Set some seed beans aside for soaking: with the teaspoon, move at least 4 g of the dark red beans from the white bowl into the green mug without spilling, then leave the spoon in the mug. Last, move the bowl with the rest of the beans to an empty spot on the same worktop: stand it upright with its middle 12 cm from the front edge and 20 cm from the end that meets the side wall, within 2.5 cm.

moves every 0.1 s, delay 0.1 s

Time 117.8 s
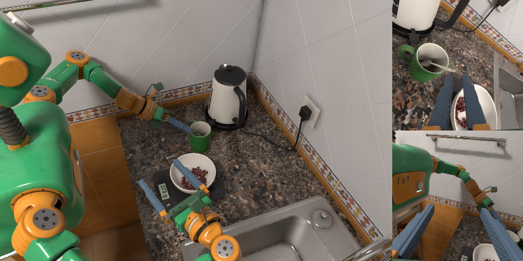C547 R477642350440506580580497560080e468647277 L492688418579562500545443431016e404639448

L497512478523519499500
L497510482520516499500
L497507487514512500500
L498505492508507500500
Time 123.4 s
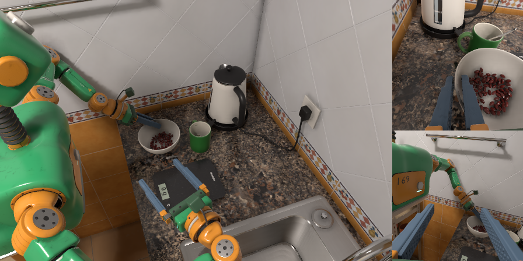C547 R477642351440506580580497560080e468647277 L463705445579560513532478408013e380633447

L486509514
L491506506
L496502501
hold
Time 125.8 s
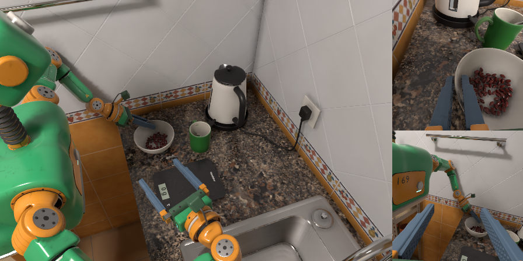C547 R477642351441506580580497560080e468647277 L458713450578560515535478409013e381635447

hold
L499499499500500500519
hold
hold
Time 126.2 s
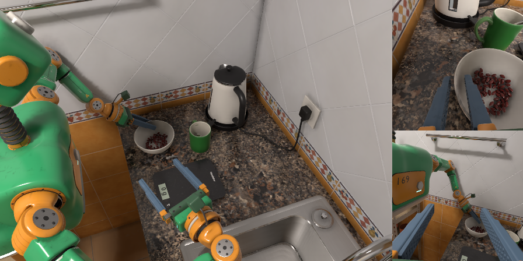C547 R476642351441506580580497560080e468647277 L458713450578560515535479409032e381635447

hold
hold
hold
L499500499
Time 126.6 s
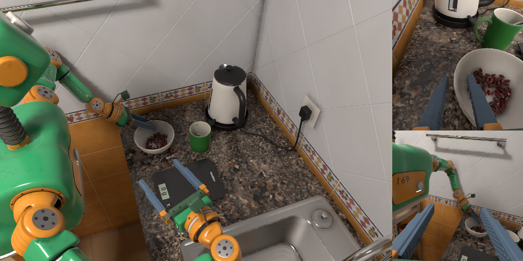C547 R477642351441506580580497560080e468647277 L458713450578560515535478409032e381635447

hold
L498497499
L497492500
L495485501
L493480502
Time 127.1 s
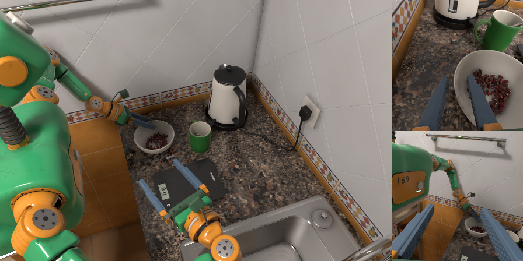C547 R477642351441506580580497560080e468647277 L457711450578560515535478409032e380634447

L490474501
L489470500e477482489
L488469498e478481487
L489471497
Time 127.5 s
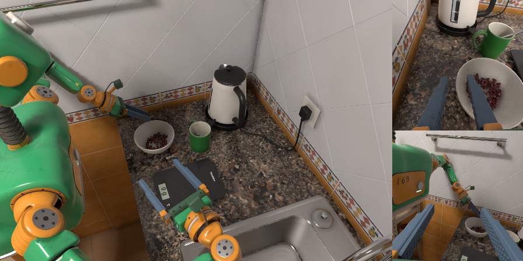C547 R476642351440506580580497560080e468647277 L453700451578561515535479409032e372627443

L492478497
L495485498500501499500
L497493499
hold
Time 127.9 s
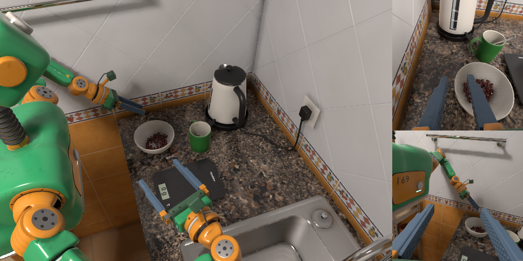C547 R476642350440506580580497560080e468647277 L450691450578560515534478408032e366620439

hold
hold
hold
hold
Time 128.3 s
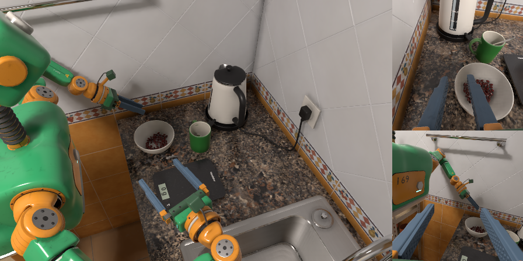C547 R476642351441506580580497560080e468647277 L450691450578560515534478408032e365620438

L499500500
hold
hold
hold
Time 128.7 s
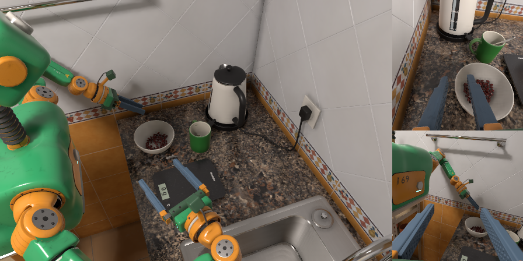C547 R476642350441506580580497560080e468647277 L450691450579560515534478408032e365620438

done
